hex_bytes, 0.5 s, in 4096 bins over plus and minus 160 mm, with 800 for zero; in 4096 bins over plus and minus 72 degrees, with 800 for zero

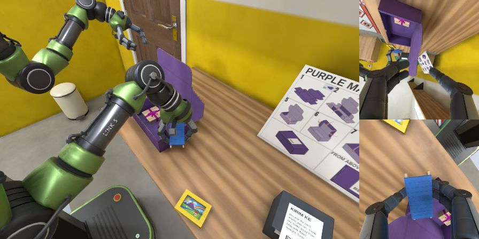R -21 433 342, -1 100 0, -100 -1 2, 39, tips 0 -28 145, 12 28 147, -12 29 146. L -180 269 716, 65 56 -52, 63 0 78, 40, tips 0 29 146, 12 -28 147, -12 -28 147. Base. Camera 1371, -2 71 70, 100 3 0

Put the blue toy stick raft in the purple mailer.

3829247FB80F81F4F6CE78008008008008008008008008008038037FE800800800AE7800800800800800800800800800800800800
